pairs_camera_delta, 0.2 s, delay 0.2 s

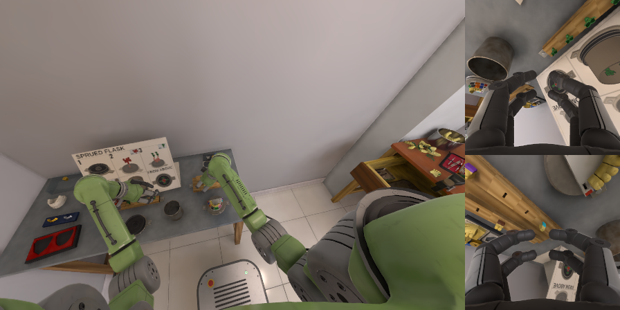R -142 142 807, -37 42 83, -49 67 -56, 19, tips 19 -18 130, 18 17 131, -18 17 131, -18 -17 130. L -376 171 717, 24 27 93, -81 -48 35, 19, tips 18 18 146, 18 -17 146, -18 -18 146, -18 18 146. Base. Camera 783, 0 -64 -77

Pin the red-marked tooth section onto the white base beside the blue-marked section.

R: position x=-12 y=-29 z=+25 rotation rx=-0.3 ry=-11.4 rz=-13.8 grip=+1 thumb thumb_x=+0 thumb_y=+0 thumb_z=+0 index index_x=+0 index_y=+0 index_z=+0 middle middle_x=+0 middle_y=+0 middle_z=+0 ring ring_x=+0 ring_y=+1 ring_z=+0 | L: position x=+0 y=+0 z=+0 grip=+1 thumb thumb_x=+0 thumb_y=+0 thumb_z=+0 index index_x=+0 index_y=+0 index_z=+0 middle middle_x=+0 middle_y=+0 middle_z=+0 ring ring_x=+0 ring_y=+0 ring_z=+0 | base forward=+0 left=+0 turn_left=+0.0
